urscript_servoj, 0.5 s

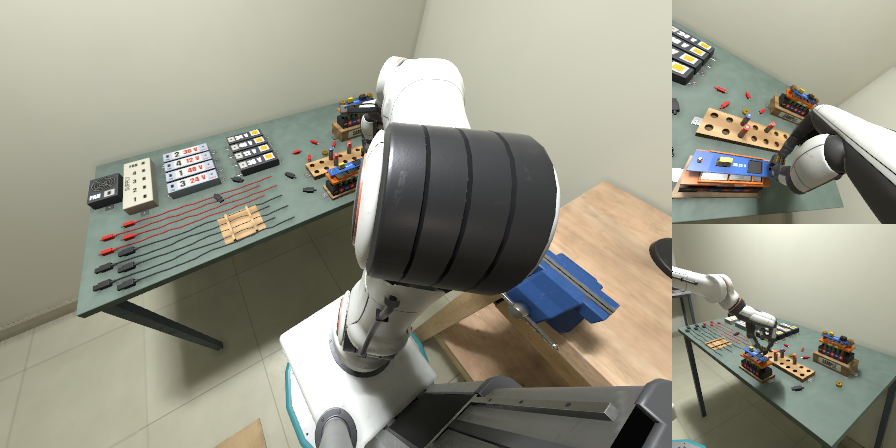R joints 42 -8 115 5 40 -36, 493 -317 144, 5 -6 -100, 89 -45 7, 4, tips 22 49 176, 22 85 178, 9 64 89, -14 61 80, -31 59 72. Torso joints 351. Base. Camera 3 116 589, 50 -32 -80, -54 -84 0
servoj([0.7314, -0.1440, 2.0060, 0.0938, 0.6926, -0.6269])
rq_move(248)
set_thumb([0.022, 0.049, 0.176])
set_index([0.022, 0.085, 0.178])
set_middle([0.009, 0.064, 0.089])
set_ring([-0.014, 0.061, 0.080])
set_little([-0.031, 0.059, 0.072])
set_torso([0.351])
set_base([0.000, 0.000, 0.0000])

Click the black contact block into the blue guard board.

servoj([0.8032, -0.0962, 1.9568, 0.3612, 0.9230, -1.2604])
rq_move(255)
set_thumb([0.024, 0.066, 0.171])
set_index([0.025, 0.067, 0.172])
set_ring([-0.014, 0.061, 0.079])
set_little([-0.030, 0.059, 0.073])
